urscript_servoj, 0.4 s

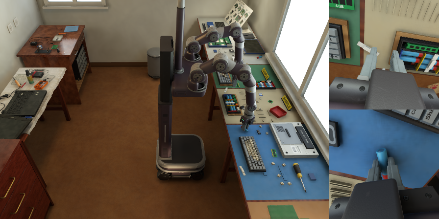R joints 10 55 44 67 0 14 50, 440 -254 19, 0 0 -100, -87 -49 0, 17. L joints 1 58 8 105 -1 10 0, 431 194 96, -1 0 -100, -1 -100 0, 30. Torso joints 800. Base. Camera -165 -1649 1435, 1 75 -66, 100 0 0
servoj([0.1724, 0.9548, 0.7670, 1.1649, 0.0063, 0.2528, 0.8783]) # right
rq_move(209) # right
servoj([0.0120, 1.0102, 0.1327, 1.8380, -0.0207, 0.1663, 0.0010]) # left
rq_move(174) # left
set_torso([0.800])
set_base([0.000, 0.000, 0.0000])

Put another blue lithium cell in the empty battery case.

servoj([0.1308, 0.7048, 0.7967, 1.3515, 0.0071, 0.2848, 0.7121]) # right
rq_move(255) # right
servoj([0.0122, 1.0091, 0.1331, 1.8395, -0.0203, 0.1652, 0.0004]) # left
set_base([0.000, 0.000, -0.0001])
